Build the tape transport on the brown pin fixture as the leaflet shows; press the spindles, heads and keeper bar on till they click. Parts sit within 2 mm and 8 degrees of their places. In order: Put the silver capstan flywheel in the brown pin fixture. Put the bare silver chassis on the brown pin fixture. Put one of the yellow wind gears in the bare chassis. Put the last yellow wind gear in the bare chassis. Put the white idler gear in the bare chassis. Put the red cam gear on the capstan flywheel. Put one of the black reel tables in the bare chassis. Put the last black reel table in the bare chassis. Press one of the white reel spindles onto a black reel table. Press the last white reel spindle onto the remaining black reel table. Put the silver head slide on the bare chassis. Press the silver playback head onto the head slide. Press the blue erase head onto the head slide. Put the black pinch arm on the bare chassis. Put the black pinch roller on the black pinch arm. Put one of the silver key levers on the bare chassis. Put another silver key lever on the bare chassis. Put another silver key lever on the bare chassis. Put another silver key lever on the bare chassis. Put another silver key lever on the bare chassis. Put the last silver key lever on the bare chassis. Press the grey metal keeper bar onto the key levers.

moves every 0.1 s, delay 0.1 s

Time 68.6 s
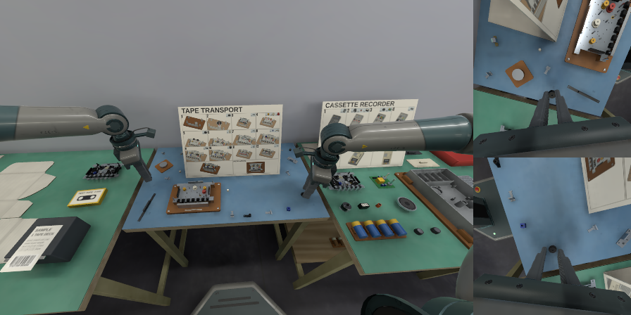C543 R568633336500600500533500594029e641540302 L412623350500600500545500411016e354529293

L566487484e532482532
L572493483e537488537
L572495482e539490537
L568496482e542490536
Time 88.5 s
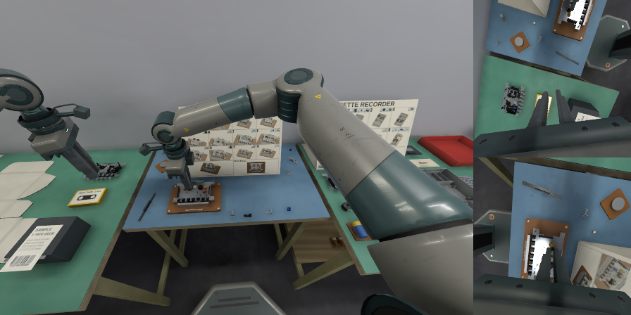C543 R453626340500600500495500600007e535537340 L384598333500600500545500411020e338528262

R501509499
hold
hold
R501504499
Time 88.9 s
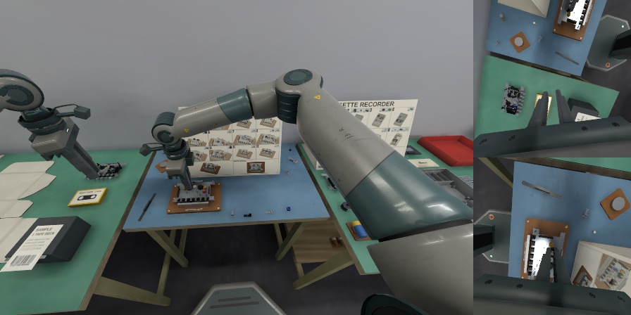C543 R452626340500600500495500600007e535537341 L384598333500600500545500411020e338528262

R501501499
R501500499
hold
hold
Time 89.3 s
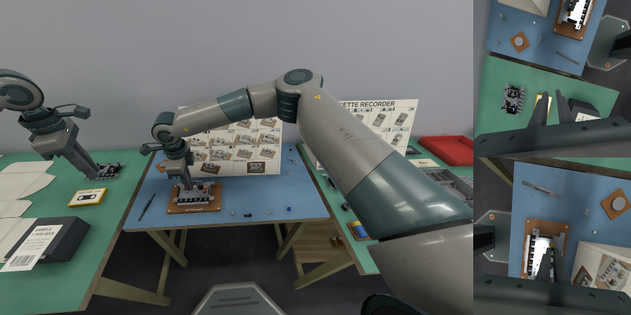C543 R453626340500600500495500600007e535537340 L384598333500600500545500411020e338528262

R501499499
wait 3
R501499499500500500510
R501499499500500500505
hold
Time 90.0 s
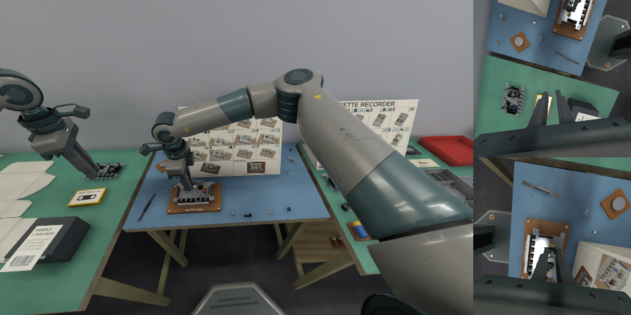C543 R453626340500600500495500600017e535537340 L384598333500600500545500411020e338528261

hold
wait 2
R502488499 L511504503500502500500
R507477499500498500500 L523510508500503500500
R524472500500490500500 L539517515500504500500
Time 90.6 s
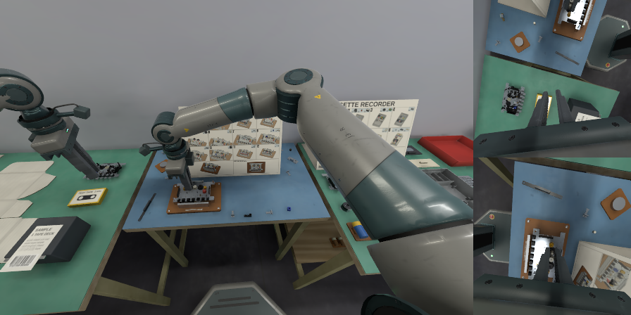C543 R453625340500600500495500600012e536537340 L385598333500600500545500410020e339528262

R544476501500482500503 L551522520500505500500
R561482501500474500500 L559527523500506500500e527491554
R570486501500471500500 L563529525501507500500e533492558
R573488501499469500500 L563529527501507500500e536497559
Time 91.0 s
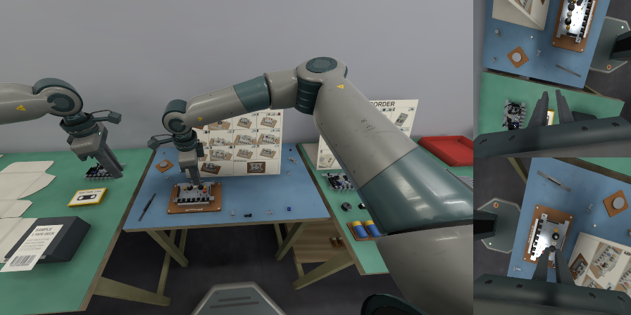C543 R468616340500600500473499596015e555530341 L403607341499600499538500408020e348524282

R574488500499468500500 L562528529501506499500e541501560
R574489500499468499500 L558523537501505499500e545503559
R574489500500468499503 L553518544501504499500
R574490501500468499500 L543514549
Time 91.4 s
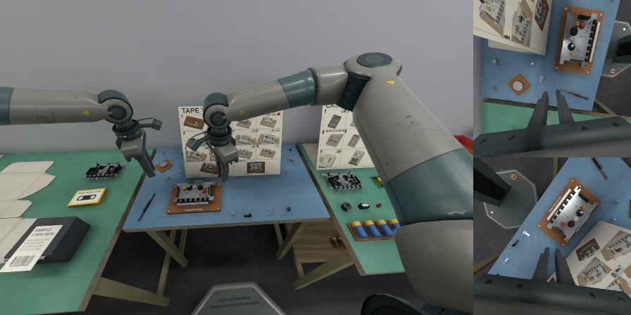C543 R490613340499600500443499582015e574529340 L421616350499600500532500405020e359524297

R574490501499468499500e571501479 L533513547
R574490501499468499500e570501474 L521517535
R573489500499468499500e568502470 L512520521
R573489500500468499500e567505466 L504522509
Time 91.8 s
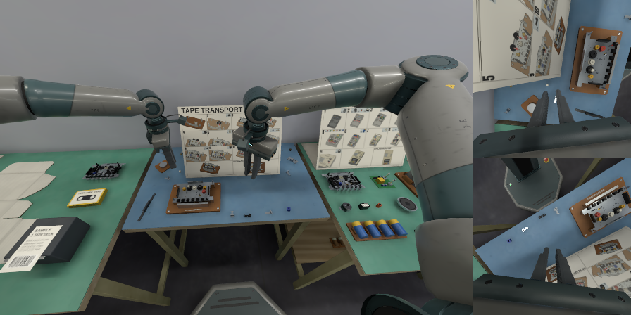C544 R515610341499600500416499555018e599529332 L433621365500600499530499405020e373527311

R573489500500468499503e565507462 L501521504
R573489501500468499500e561508459 L500521500
R573489501500468499500e559509455 L500519500
R571489501499469499500e554509454 L500512499
